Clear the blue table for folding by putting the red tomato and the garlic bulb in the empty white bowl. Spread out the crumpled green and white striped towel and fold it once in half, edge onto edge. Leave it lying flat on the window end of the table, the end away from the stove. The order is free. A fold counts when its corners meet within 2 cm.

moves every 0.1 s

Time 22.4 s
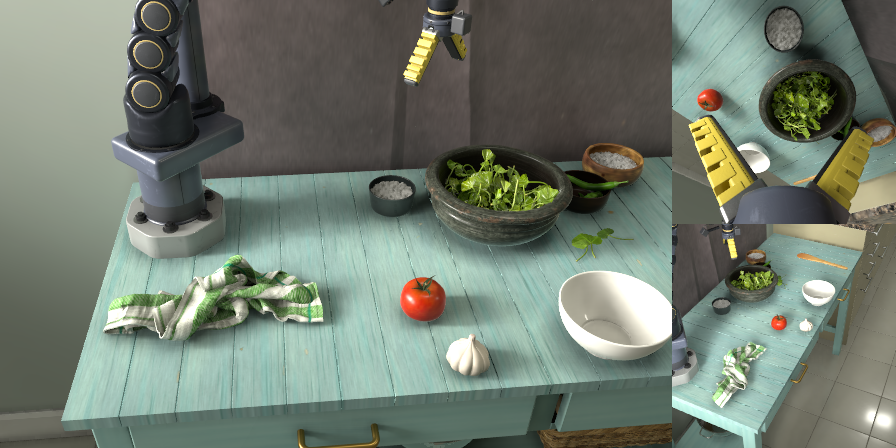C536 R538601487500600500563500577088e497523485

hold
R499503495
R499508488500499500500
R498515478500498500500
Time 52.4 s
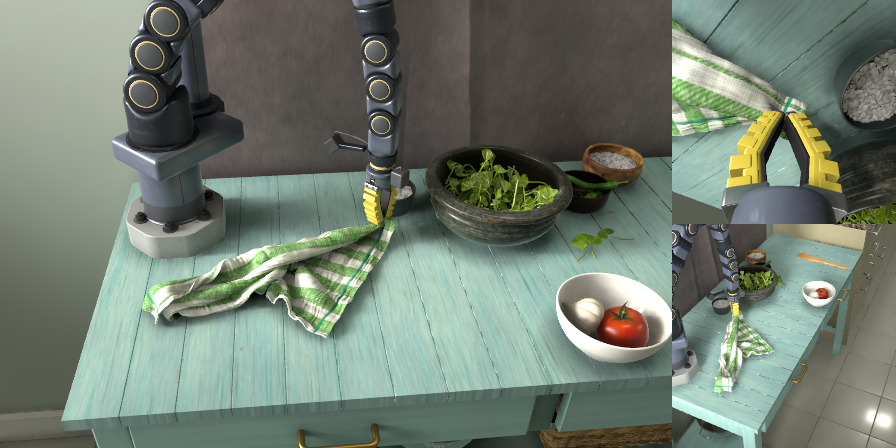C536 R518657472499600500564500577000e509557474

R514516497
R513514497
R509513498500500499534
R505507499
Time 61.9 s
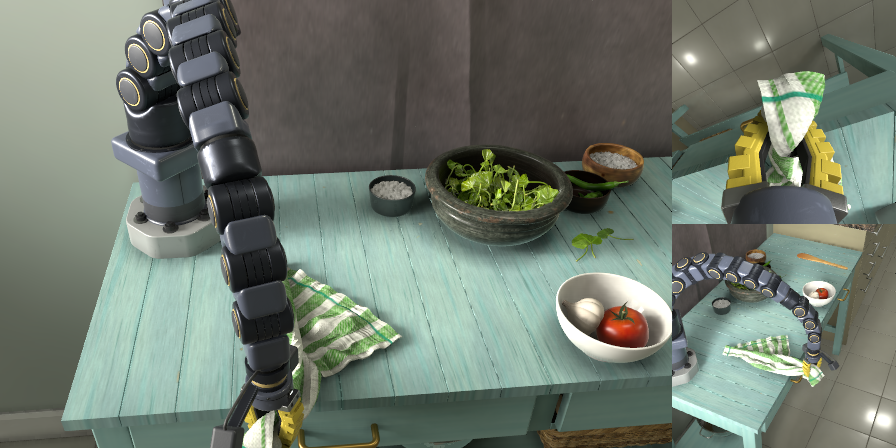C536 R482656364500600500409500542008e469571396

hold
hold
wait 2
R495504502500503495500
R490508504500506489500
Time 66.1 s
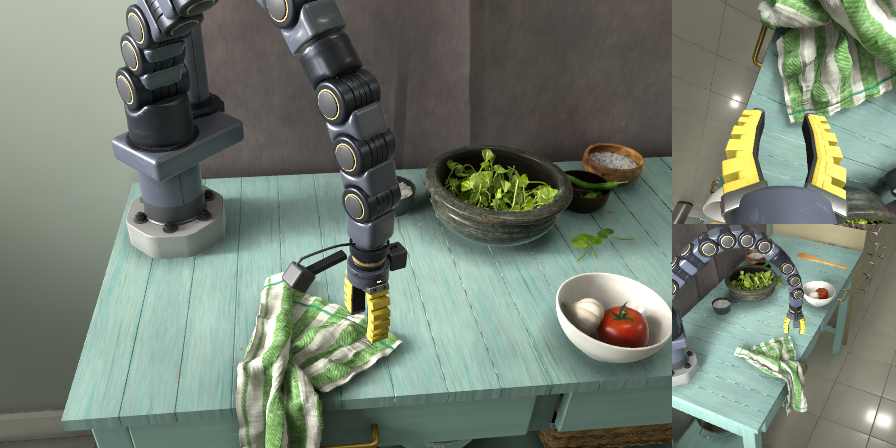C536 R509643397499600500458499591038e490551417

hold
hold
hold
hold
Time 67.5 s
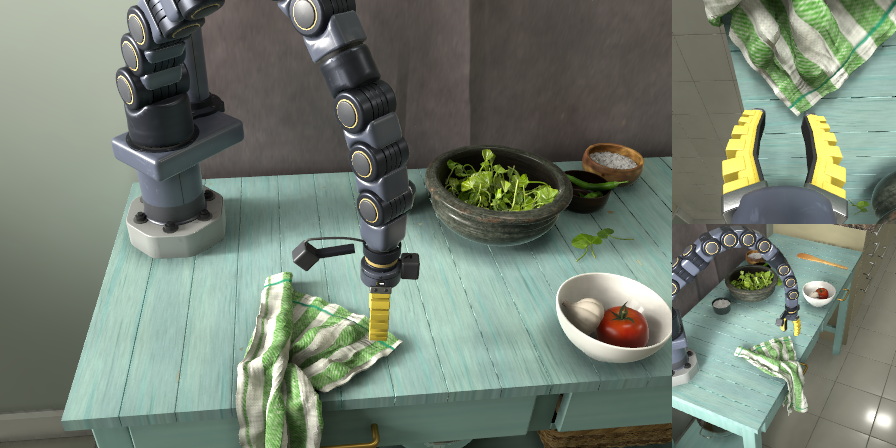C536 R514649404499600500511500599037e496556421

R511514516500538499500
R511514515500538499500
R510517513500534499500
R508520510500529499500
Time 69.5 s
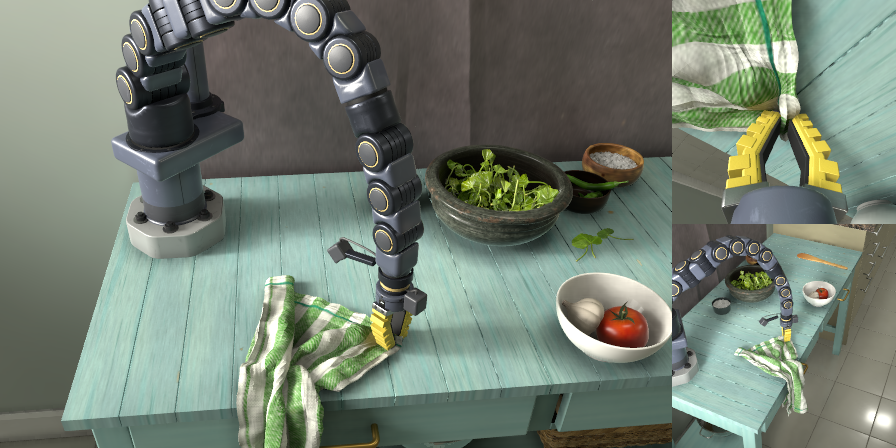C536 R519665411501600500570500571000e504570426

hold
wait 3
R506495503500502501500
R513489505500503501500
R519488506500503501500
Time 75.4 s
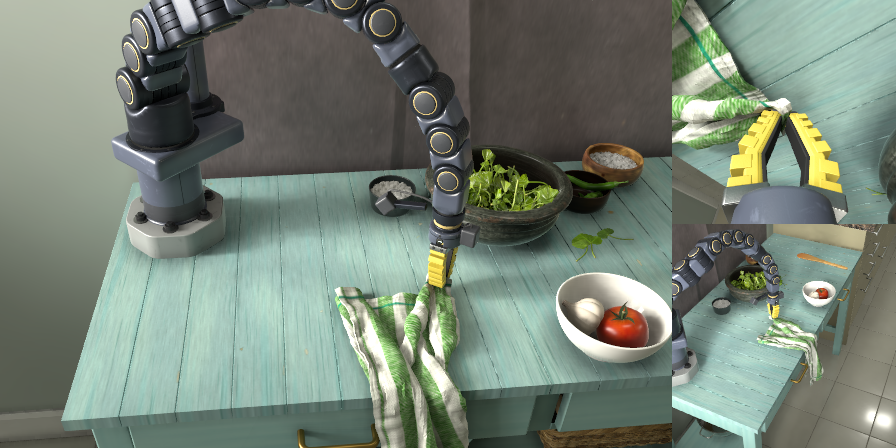C536 R538660440500600500545500589000e513569452

R478500525500480500500
R480499527500480500500
R480500528501481500500
R482500528501482500500
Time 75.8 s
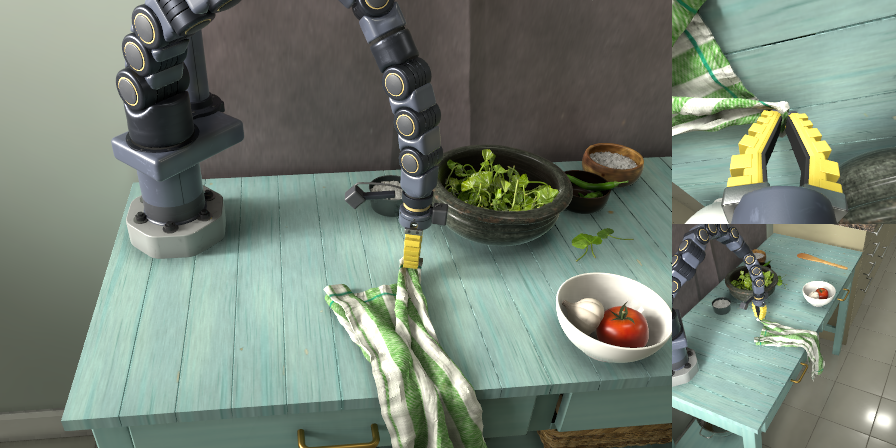C536 R528660451500600500517500599000e511566467

R483501529500482500500e497496528
R483501530500482500500
R484501530500482500500
R483502529500483501500
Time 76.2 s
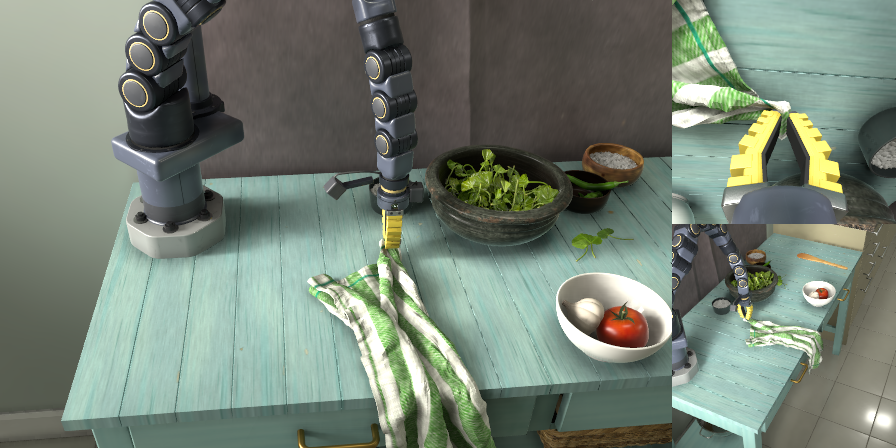C536 R521660463500600499490501600000e510564478

R486501525501486500500
R489500518501489500500
R495500511500493500500
hold
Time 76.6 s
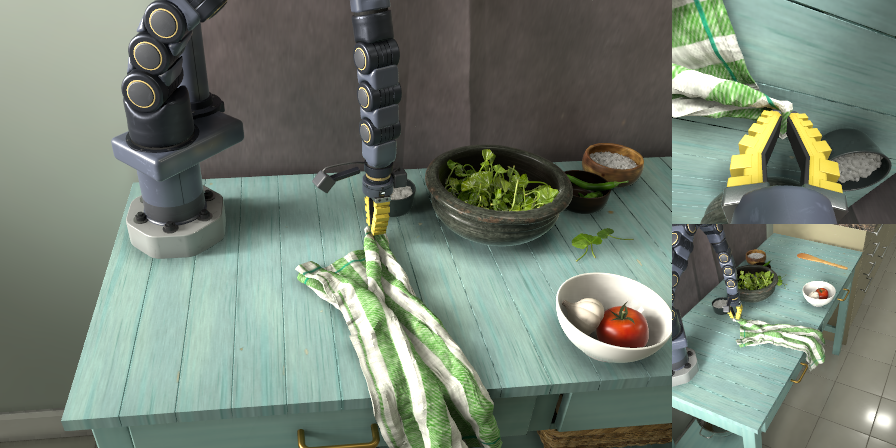C536 R516661471500600500474500596000e510562481

hold
hold
hold
hold
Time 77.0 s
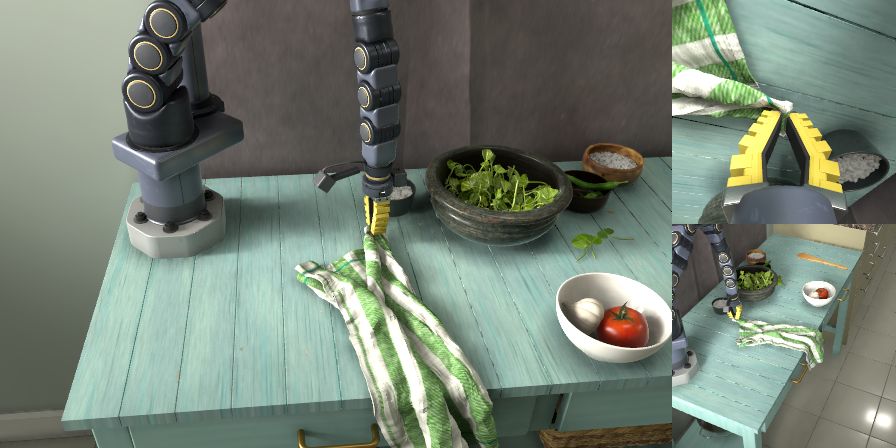C536 R516661471500600500473500596000e510562481

hold
hold
hold
hold
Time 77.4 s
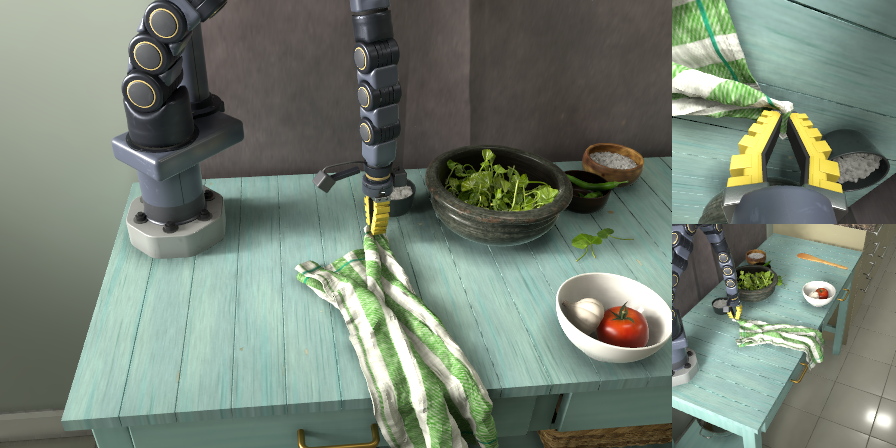C536 R516661471500600500473500596000e510562481

hold
hold
hold
hold
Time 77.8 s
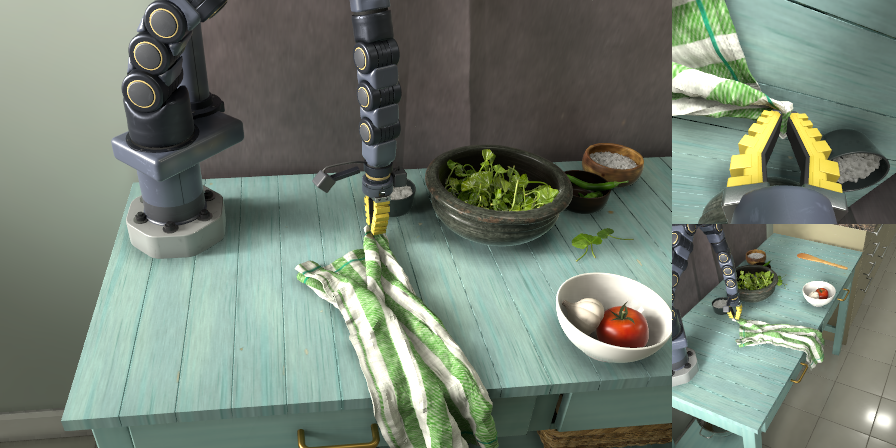C536 R516661471500600500473500596000e510562481

hold
hold
hold
hold
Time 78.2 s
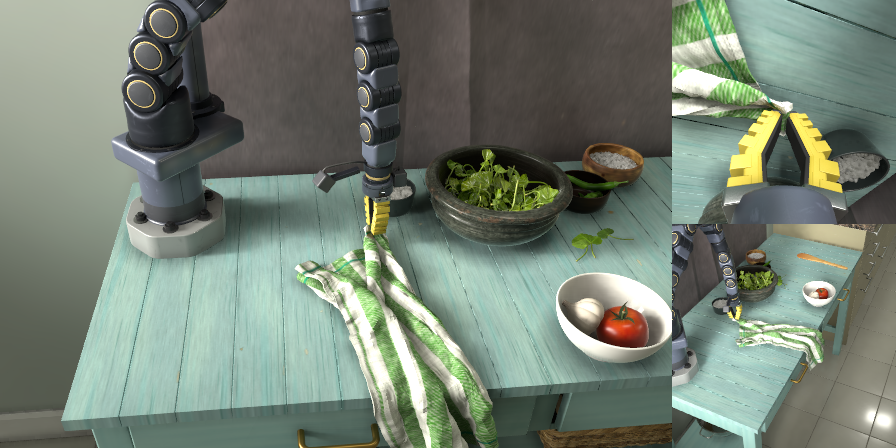C536 R516661471500600500473500596000e510562481

hold
hold
hold
hold
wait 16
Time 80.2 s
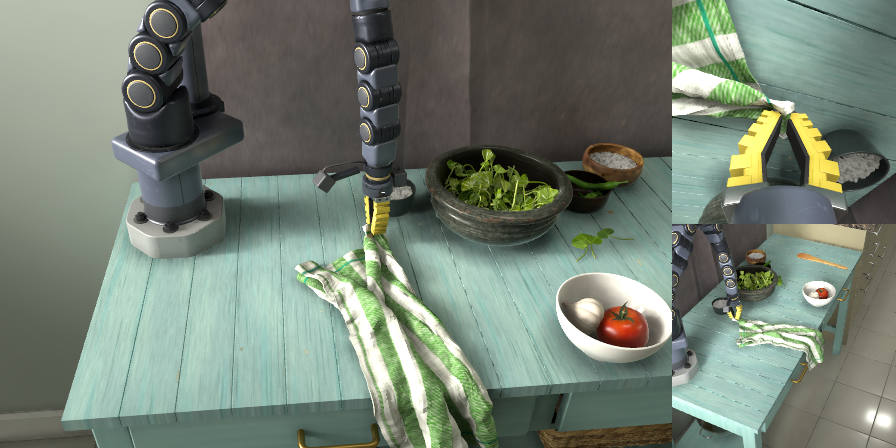C536 R516661471500600500473500596000e510562481

hold
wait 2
R502503499500506500500
R505506498500511500500
R506506498501512500500
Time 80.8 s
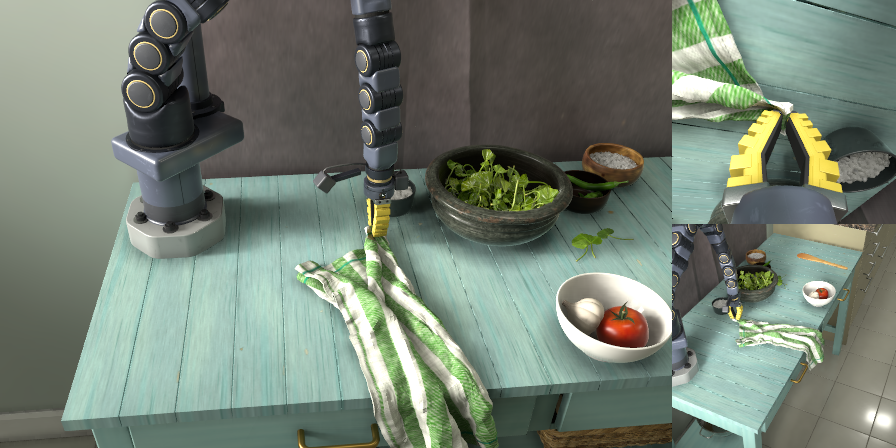C536 R517662471500600500482500598000e510564481

R506505498500510500534
R504503499
hold
hold
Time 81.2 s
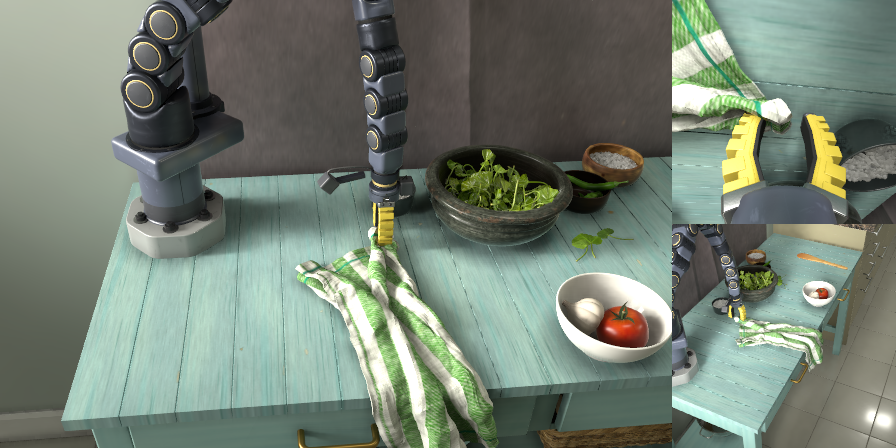C536 R519663471500600500490500600035e511565482

R499497500501499500500
R499487500
R500476498500500500500
R499468493499503500500e484478512
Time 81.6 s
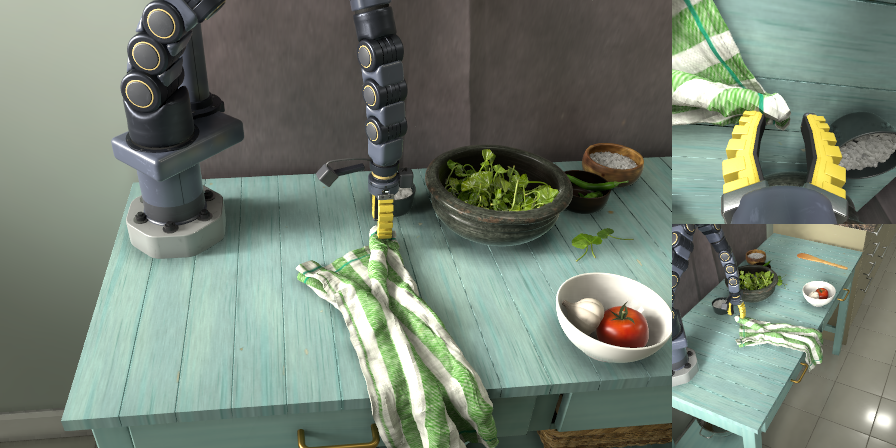C536 R518659471500600501490499599036e509561483

R499466484499507500497
R497475469500517501500
R496484455501527501500
R496490447500531500496
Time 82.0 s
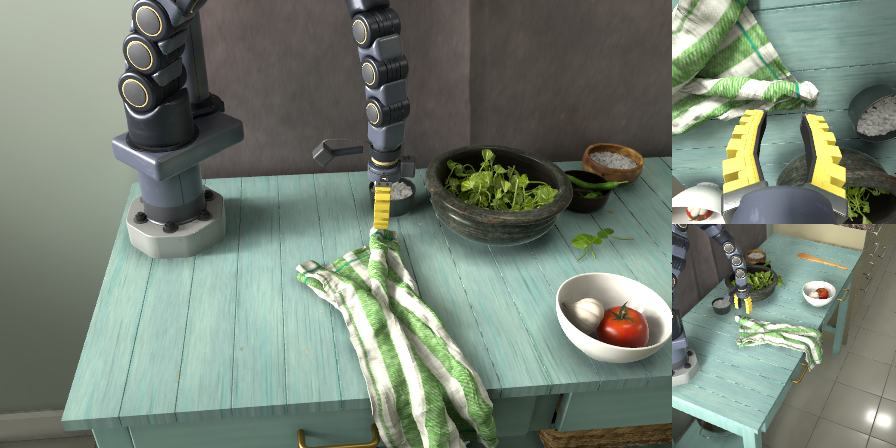C536 R517646458500600501515499599034e504553478

R495493445500531500495
R494495444500531500500
R495498443499531500500
R495501444499530500500
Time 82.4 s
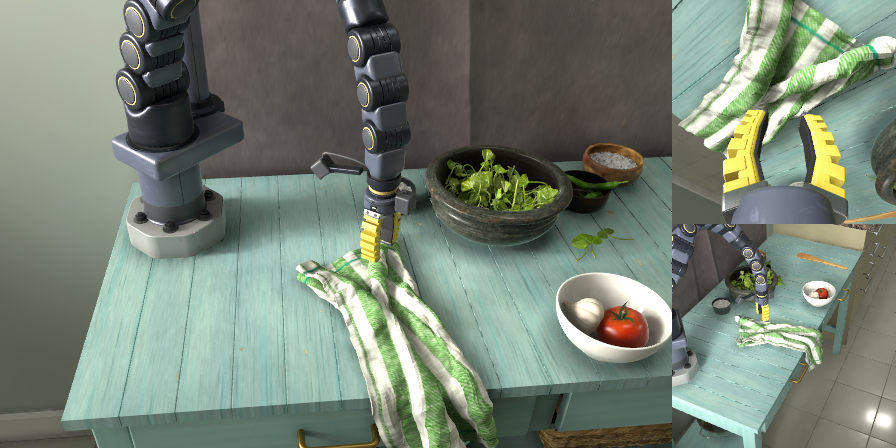C536 R515644433500600500558500581031e502553458

R493503444500530500497
R493505444500530500500
R493507445499529500500
R493508447499528500500
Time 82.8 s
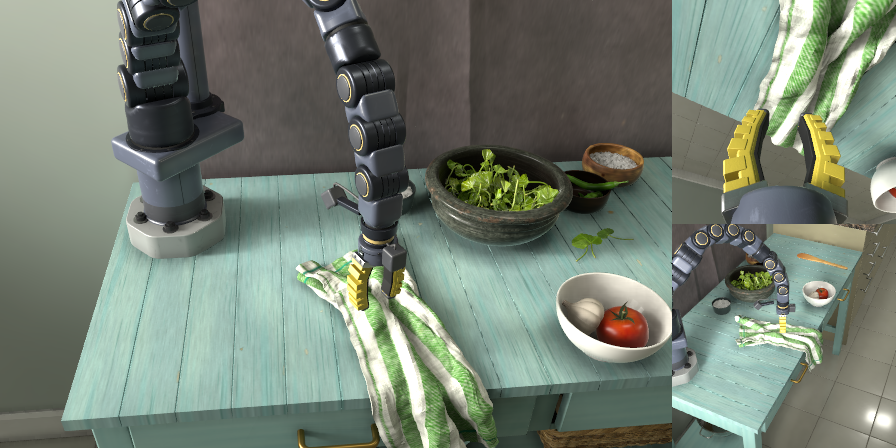C536 R513646409500600500588500548030e497558436

R494507452500526500500
R495505463500520500500
R497503475499513499500
R498502488499507499500
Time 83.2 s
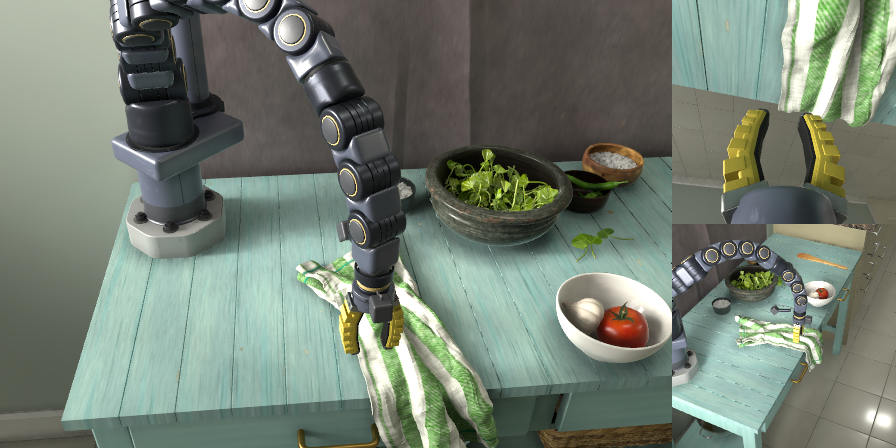C536 R511649393500600501598500521030e491562419

hold
R500500500
hold
R500501500
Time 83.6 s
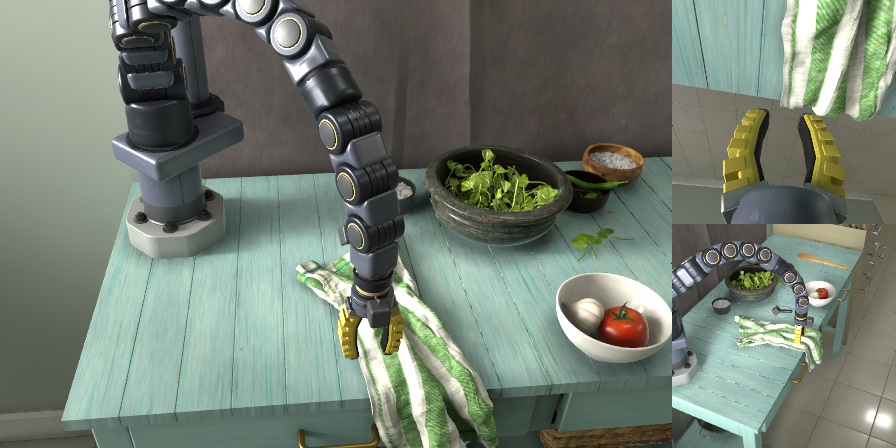C536 R511649391501600500599499517030e490562418

R501509501
R501519501500499501500
R501526501
R501528501
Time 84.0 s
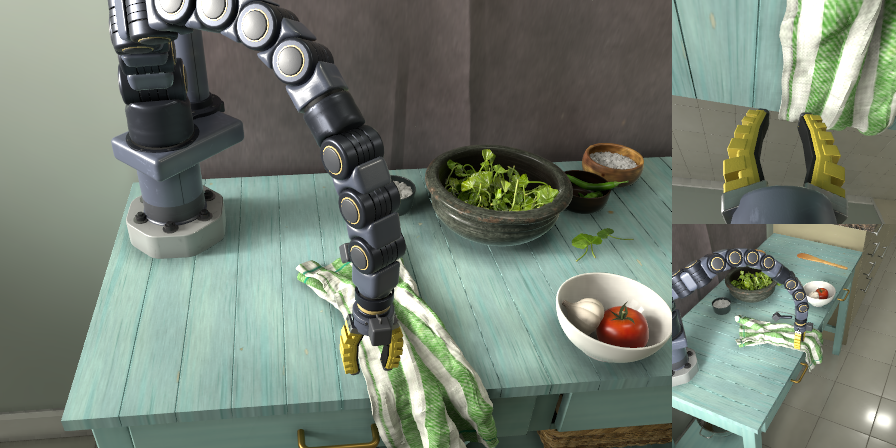C536 R511658392500600500598500518030e491568416

R501522500
R501516500
R501512500
R501510500500499500470
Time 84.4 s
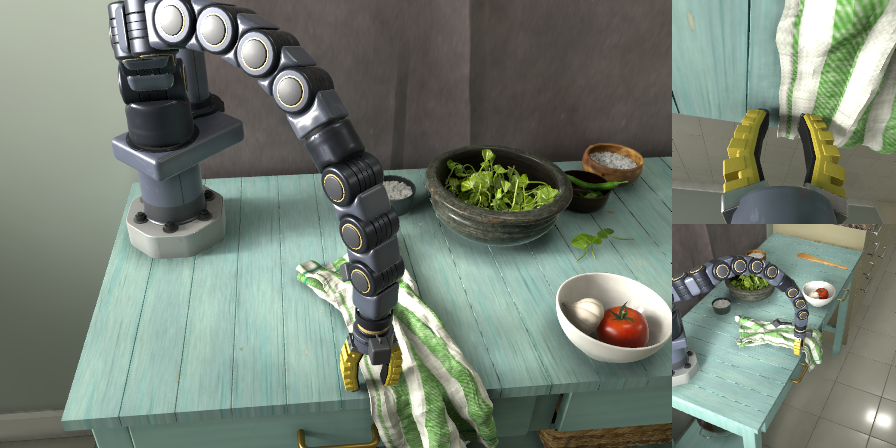C536 R511664392500600500598500518030e491575413

R501506500
hold
R499503501500499500500
hold
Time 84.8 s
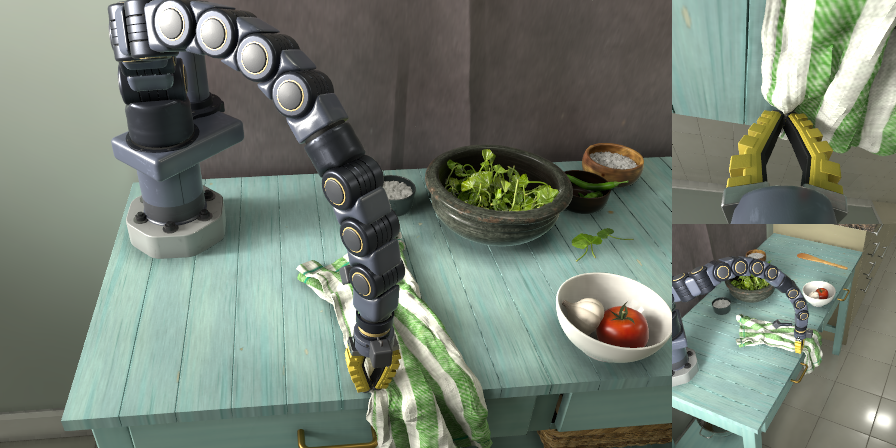C536 R512665392500600500598500519000e491575413

R499502501500499500500
hold
R500502501500499500500
hold
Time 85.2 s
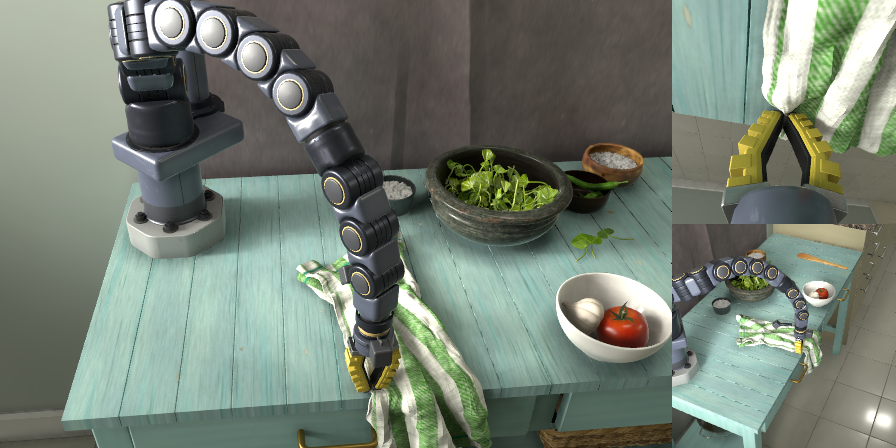C536 R512665392500600500598500521000e491575413

R500502501500499501500
R499500501
R495493503500500500500
R492485504500502500500
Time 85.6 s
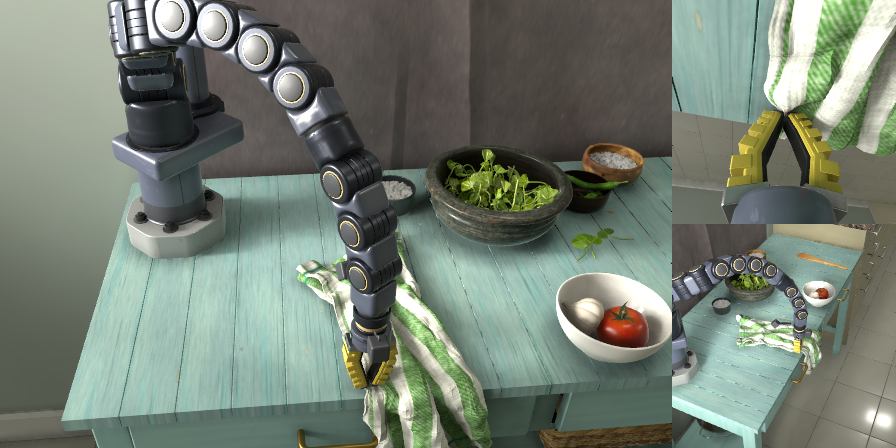C536 R510663393500600500598500521000e491574414

R492480503
R493482504501502500500
R496489503
hold
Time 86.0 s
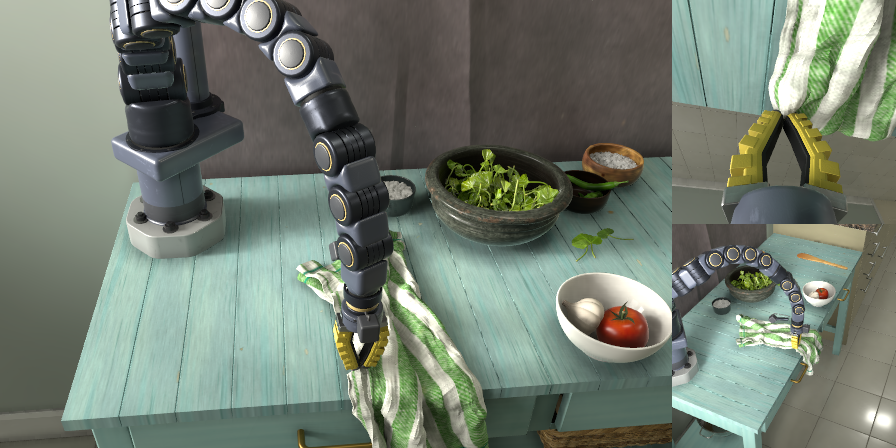C536 R508657394500600500598500518000e491567418

hold
hold
R499500500
hold
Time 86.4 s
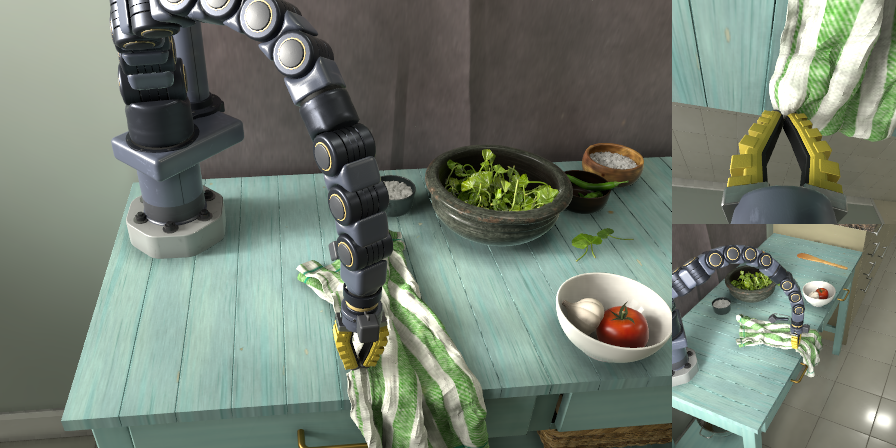C536 R508657394500600500598500518000e491567418

hold
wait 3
R491494502500503499500
R482488505500506499500
R476485507500508500500
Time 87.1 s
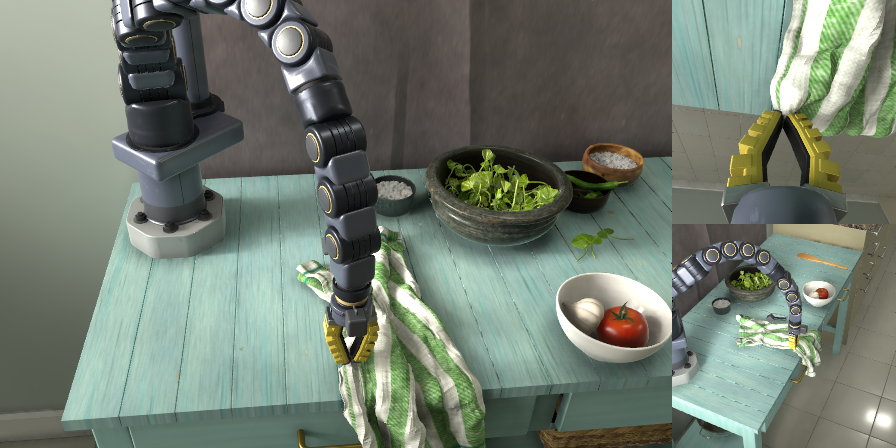C536 R504654394500600500599500514000e490564420

R472483509500509500500
R470484510500510500500
R470486510500510500500
R468491511500511500500
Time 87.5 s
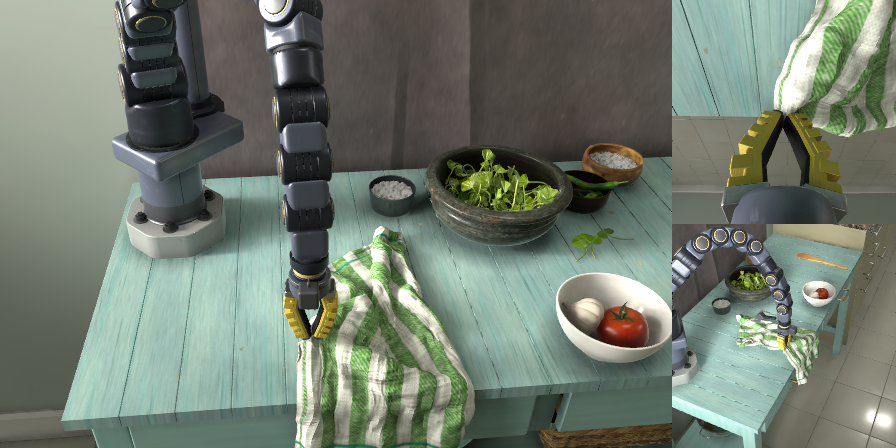C536 R490647398500600500600500499000e487555424

R467495513500512500500
R467499513500512500500
R468502513501511500500
R467503513500512500500
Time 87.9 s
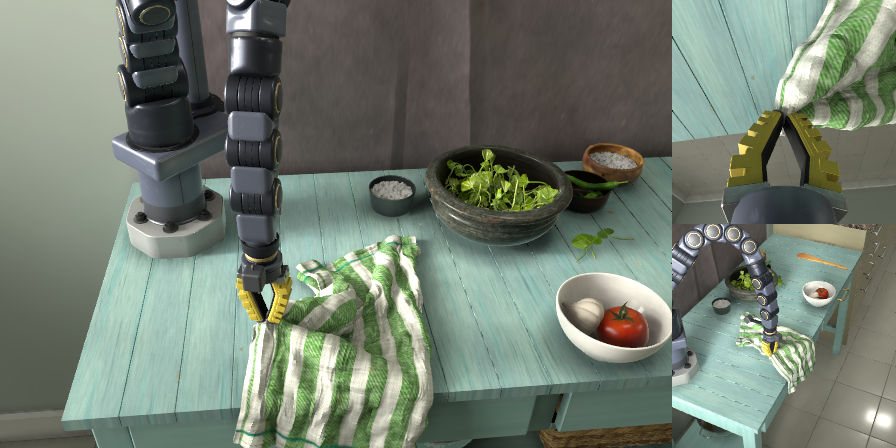C536 R476647404500600500598500481000e478550421

R467504514500512500500
R468504514500511500500
R469504513500511501500
R475503510501509501500
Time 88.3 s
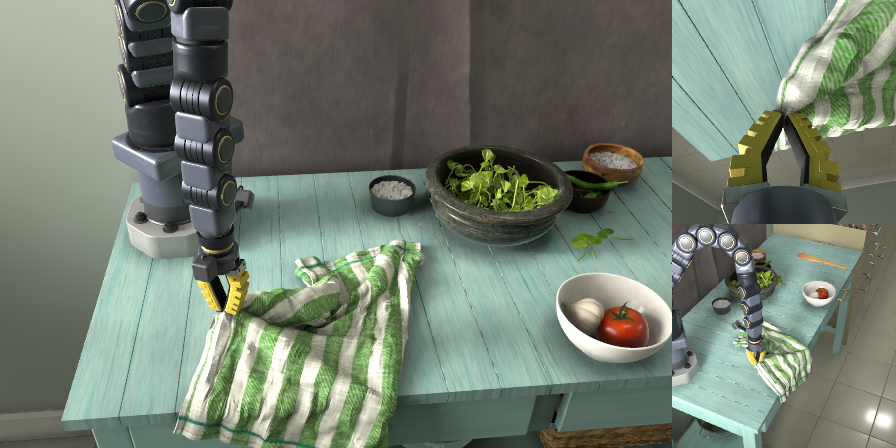C536 R461648409500600499593500464000e463549416

R481502508502507501500
R490501504
R498501501500501500500
hold
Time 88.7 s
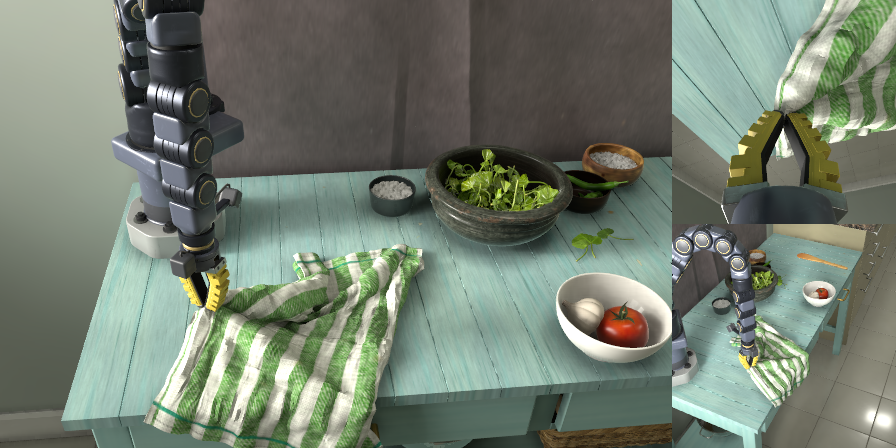C536 R456649412499600501591501458000e458549414

hold
hold
hold
R489505504502504501500
R479512508505508502500
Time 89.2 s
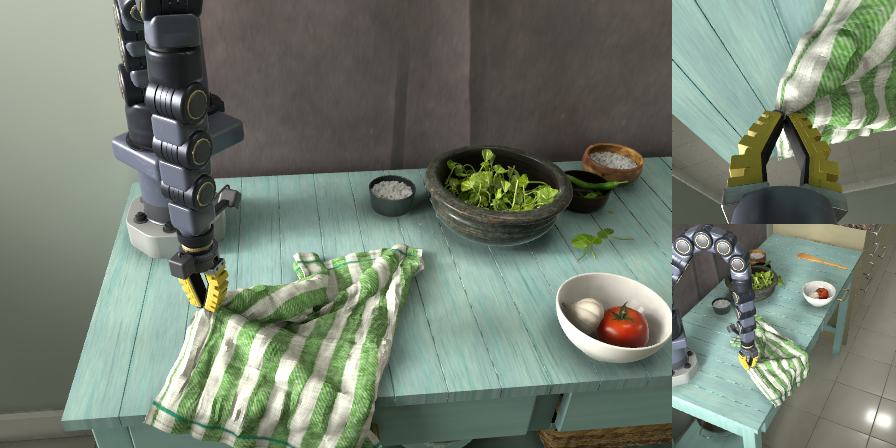C536 R454650412499600502590502456000e457550414

R473516510507511502500
R471518510507512501500
R475518509505509501500
R480517507504506501500
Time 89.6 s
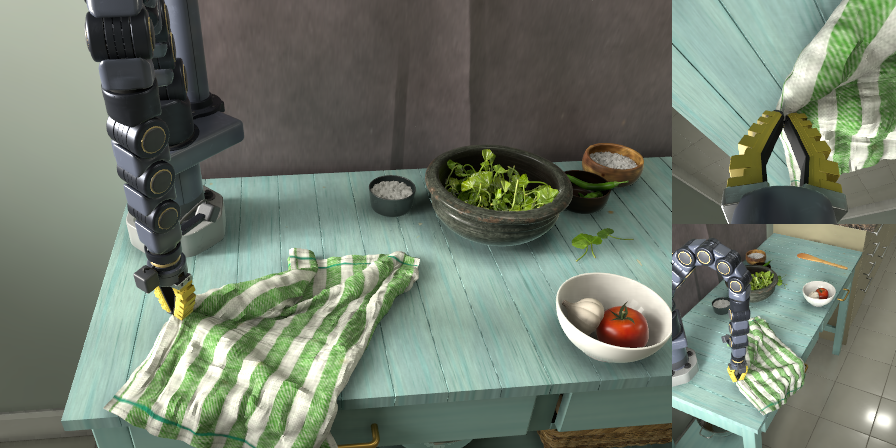C536 R443657417498599512582509443000e445558406

R483516505502504500500
R486514504501503500534
R493508502501501500500
hold
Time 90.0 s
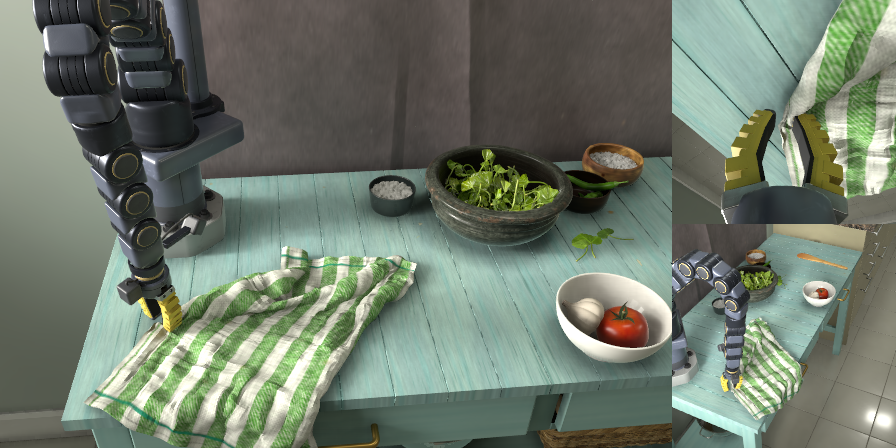C536 R437663419499599515579510440030e436565402

R500500500500499500500
R500497500
R500486500501499500500
R500475500502499500500
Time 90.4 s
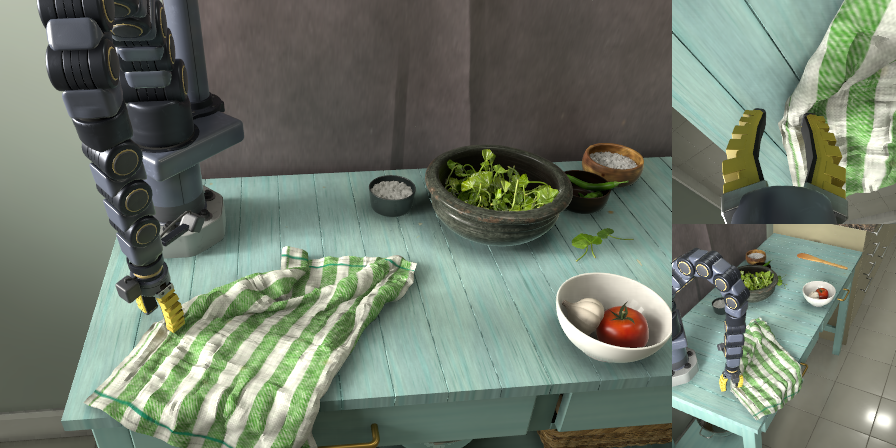C536 R437660419498599515580511441036e438562404

R504469503503497500500
R509468505503492500500
R515476507503480498500
R520485509503469497500
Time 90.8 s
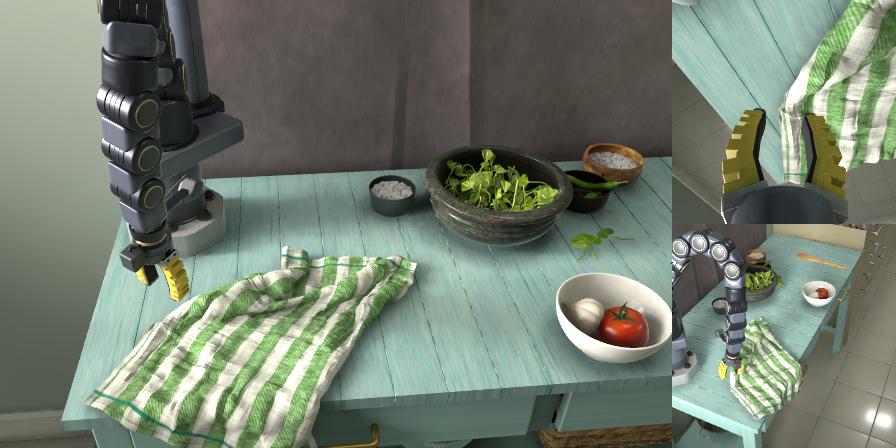C536 R441648420497598519588511455036e450550413

R524490511504464496500
R526491512504463496500
R527492513503463496500
R527493513502463496500
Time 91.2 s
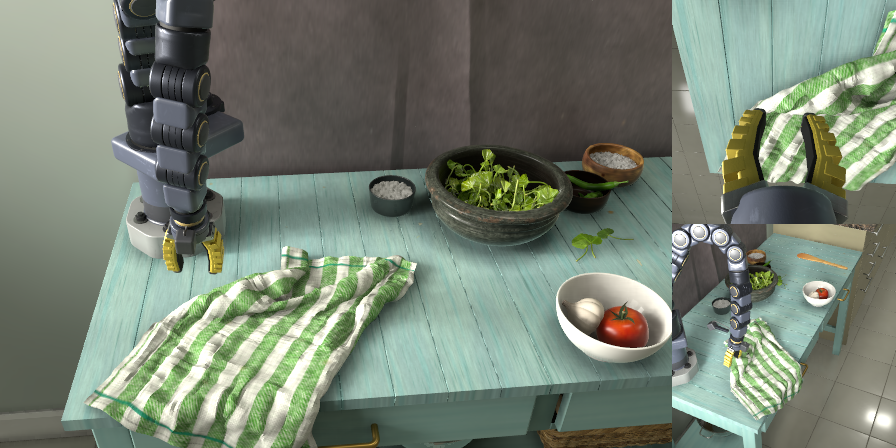C536 R452644425491597521599507509036e463546421

R527494514502462495500
R527495516503463495500
R528496518503463496500
R528497519502463496500
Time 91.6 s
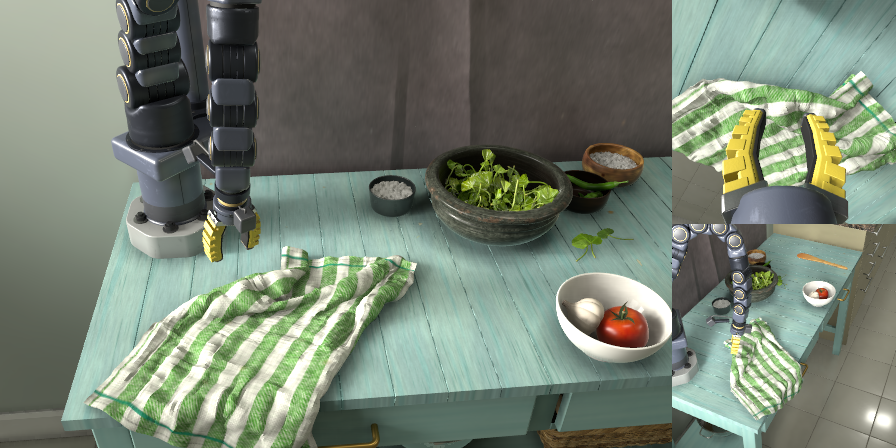C536 R464641432487597518578499562036e474543430

R528498521502463496500
R528500524501463496500
R528501525501463495500
R527501525501464495500
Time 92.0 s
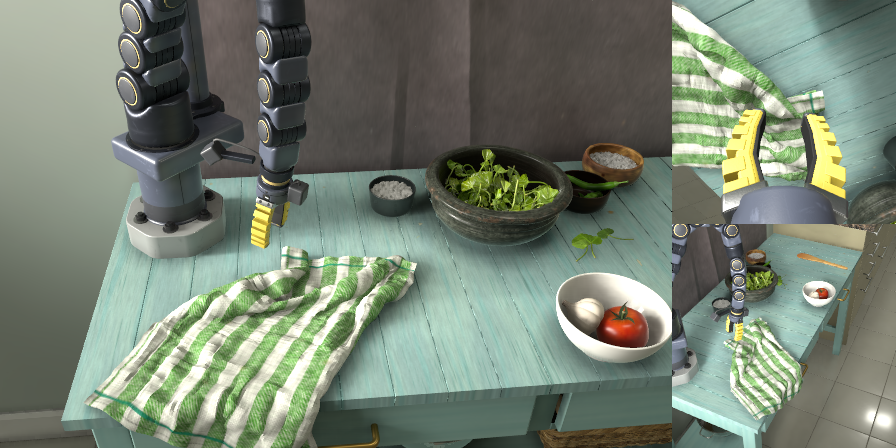C536 R477641442484598511531494595036e484543443

R525501523500467495500
R523501520500470495500
R516501514500479496500
R509500509500488497500
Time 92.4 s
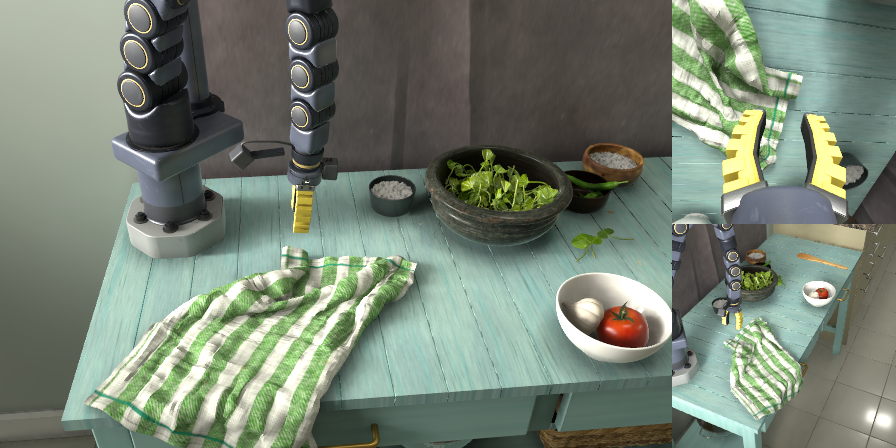C536 R486641451487599505490493599036e490542453

R504500504501494498500
R501500501
hold
hold
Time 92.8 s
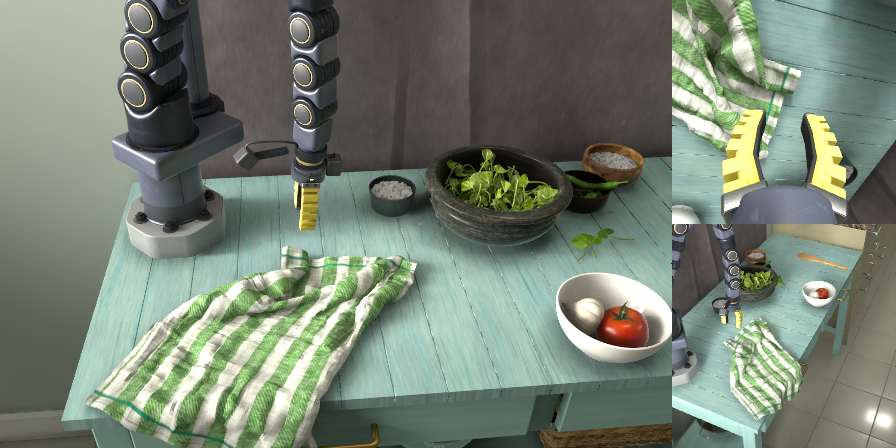C536 R488641452489599505482493598036e490542453

R498505502495501503497
R496512505489502507500
R493519509482504510495
R491523510476505512500
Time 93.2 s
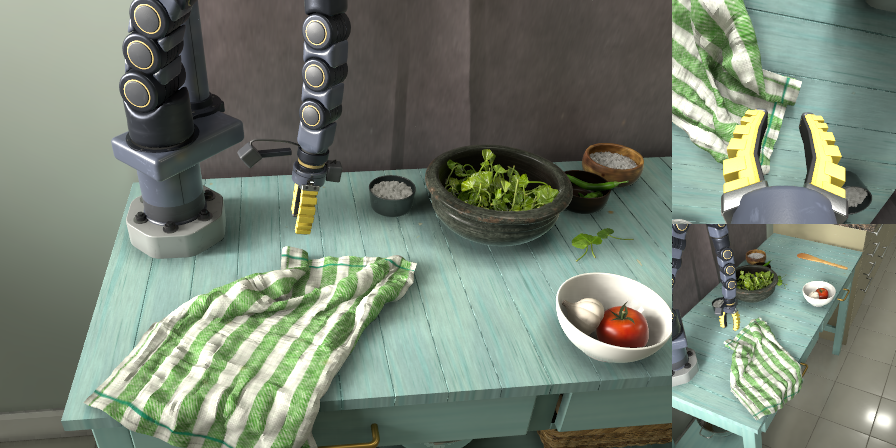C536 R486646455479597490485507599032e498549468

R492523509475505511496
R493522508478504509500
R495518506485503506500
R498514502492501503500e499526525
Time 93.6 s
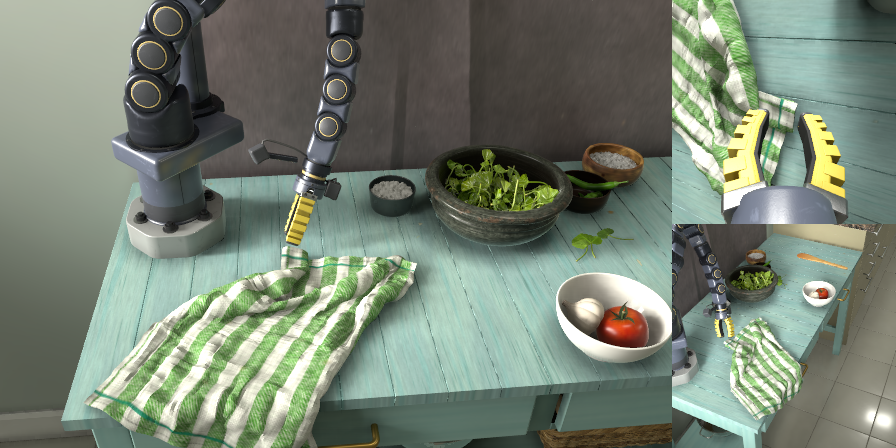C536 R483656458465586462488536593030e503568498

R498512499e501517508
R498513497e504514498
R499513497
R500511497500500500470
